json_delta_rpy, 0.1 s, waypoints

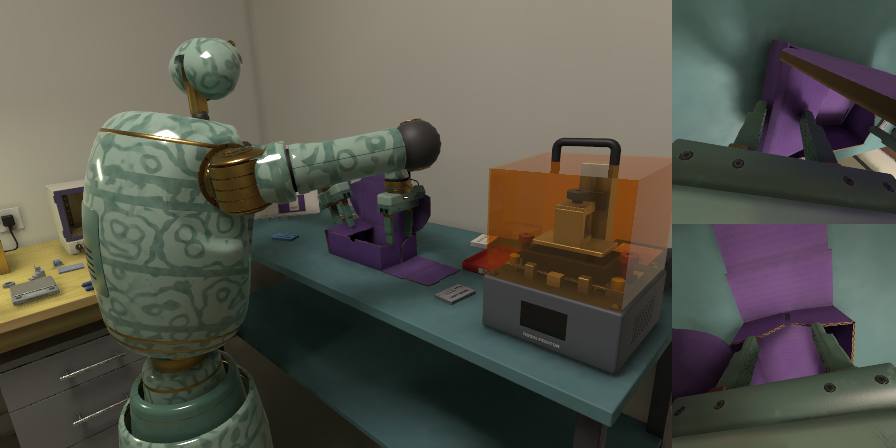R 562 -143 77, 0 0 -100, -99 -12 0, 62. L 539 63 69, 6 -43 -90, 10 -89 44, 40. Base. Camera -166 -934 435, 53 80 -28, 82 -57 -7

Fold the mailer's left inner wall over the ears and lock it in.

{"right": {"position": {"x": -1.1, "y": -1.6, "z": -8.0}, "rotation": {"roll": -0.3, "pitch": 0.0, "yaw": -0.2}}, "left": {"position": {"x": 2.6, "y": -6.7, "z": -8.0}, "rotation": {"roll": 6.7, "pitch": -0.6, "yaw": 0.0}, "grip": 0.35}, "base": {"forward": -0.2, "left": -0.1, "turn_left": 0.0}}
